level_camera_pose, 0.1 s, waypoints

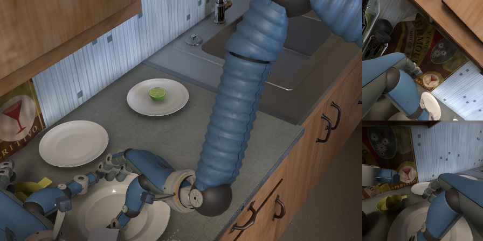R -195 861 731, -67 75 1, -21 -20 96, 127, tips 27 -2 198, 37 151 199, 7 152 200, -22 153 194. L -298 710 670, 18 31 93, 98 -2 -18, 154, tips 26 17 196, 37 -167 199, 7 -168 200, -22 -169 194. Camera 939, -2 65 76, 100 3 0
R451715433433575501479480596127t500500500i500500500m500500500r500500500 L425677417518531593598498482154t500500500i500500500m500500500r500500500

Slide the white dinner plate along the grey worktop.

R451715433433574501479480596128r500501500
